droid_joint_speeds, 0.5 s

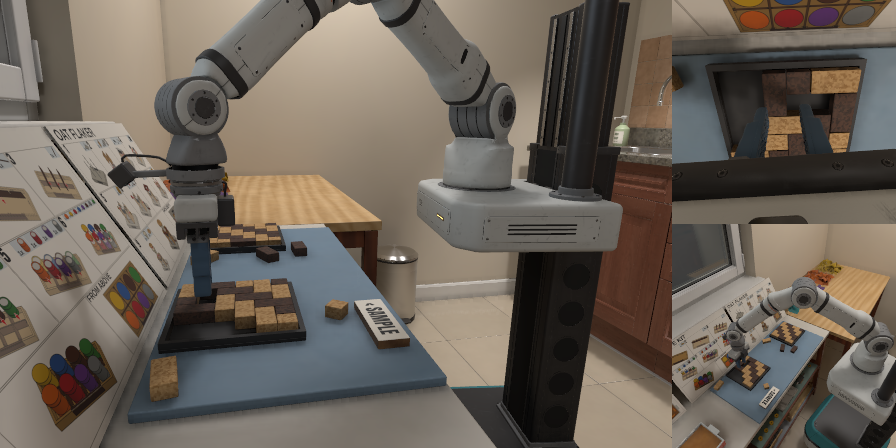R joints -37 53 79 0 48 26, 572 387 68, 0 0 -100, 19 -98 0, 31. Torso joints 488. Camera 432 945 278, -6 -97 -23, -100 6 1

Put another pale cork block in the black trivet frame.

[0.29, -0.16, 0.28, 0.01, -0.13, -0.91, 0.72, 0.000]
